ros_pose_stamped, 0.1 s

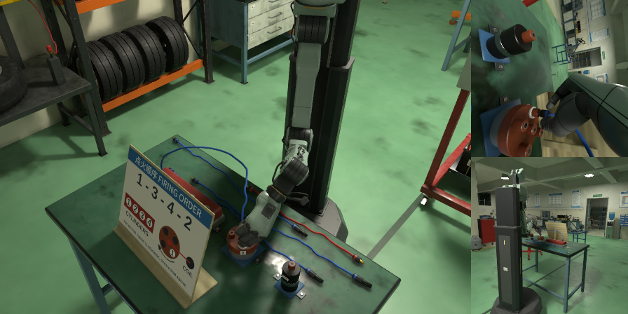R 738 41 918, 12 -60 -79, 98 19 0, 11, tips 19 35 148, 21 77 150, 8 53 89, -13 49 79. Base. Camera 1470 389 1920, -68 -35 -64, -45 90 -1
pose: {position: {x: 0.7383, y: 0.0407, z: 0.9175}, orientation: {x: 0.602, y: 0.731, z: -0.202, w: 0.249}}
gripper: {position: 0.0107}
thumb: {thumb_x: 0.0192, thumb_y: 0.0352, thumb_z: 0.1483}
index: {index_x: 0.0209, index_y: 0.0773, index_z: 0.1498}
middle: {middle_x: 0.0081, middle_y: 0.0527, middle_z: 0.0891}
ring: {ring_x: -0.0133, ring_y: 0.0488, ring_z: 0.0794}
base: {forward: 0.0000, left: 0.0000, turn_left: 0.000}

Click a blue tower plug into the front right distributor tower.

pose: {position: {x: 0.7384, y: 0.0404, z: 0.9180}, orientation: {x: 0.608, y: 0.738, z: -0.185, w: 0.229}}
gripper: {position: 0.0100}
thumb: {thumb_x: 0.0192, thumb_y: 0.0350, thumb_z: 0.1487}
index: {index_x: 0.0204, index_y: 0.0768, index_z: 0.1502}
middle: {middle_x: 0.0081, middle_y: 0.0527, middle_z: 0.0893}
ring: {ring_x: -0.0133, ring_y: 0.0478, ring_z: 0.0795}
base: {forward: 0.0001, left: 0.0000, turn_left: 0.000}
